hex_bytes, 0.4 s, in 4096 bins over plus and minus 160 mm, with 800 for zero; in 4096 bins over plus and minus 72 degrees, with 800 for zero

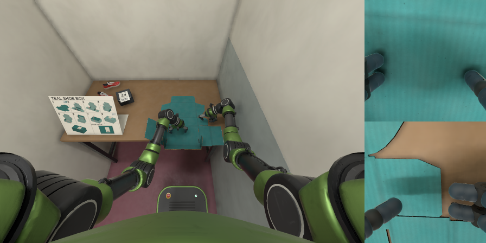R 192 833 550, -15 98 10, 99 15 1, 46, tips 0 -32 130, 12 31 130, -12 31 131. L -30 838 454, -1 100 6, 100 1 -2, 90, tips 0 54 146, 12 -53 147, -12 -53 146. Base. Head 0 57. Camera 857, 0 84 54, 100 0 0

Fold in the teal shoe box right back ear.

7F17E0875800800800A438008008008008008008008008007F380F7EE7FF8EC7F2436800800800800800800800800800800800800800800
